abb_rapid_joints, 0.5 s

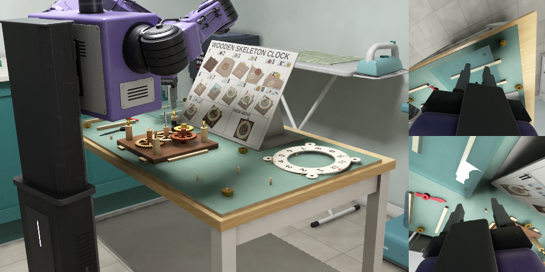R joints 105 -10 68 80 -46 -83 79, 408 138 74, -1 -1 -100, 47 -88 1, 65. L joints 124 28 26 79 -25 -68 82, 588 293 85, 0 0 -100, 69 -72 0, 31. Torso joints 754. Base. Camera -767 -1140 501, 70 65 -30, 67 -74 -2
T_ROB_R: MoveAbsJ [104.9,-9.6,67.9,80.1,-45.8,-83.0,78.7], vmax, fine, tool0;
T_ROB_R: g_MoveTo 64.8;
T_ROB_L: MoveAbsJ [123.8,27.9,25.5,78.6,-25.3,-68.4,82.0], vmax, fine, tool0;
T_ROB_L: g_MoveTo 30.6;
Set_torso [754.1];
Set_base [0.0,0.0,0.0];

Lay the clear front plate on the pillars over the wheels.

T_ROB_R: MoveAbsJ [101.5,-14.6,68.2,73.0,-46.8,-83.5,74.0], vmax, fine, tool0;
T_ROB_L: MoveAbsJ [112.9,24.1,26.4,58.5,-18.0,-73.7,85.8], vmax, fine, tool0;
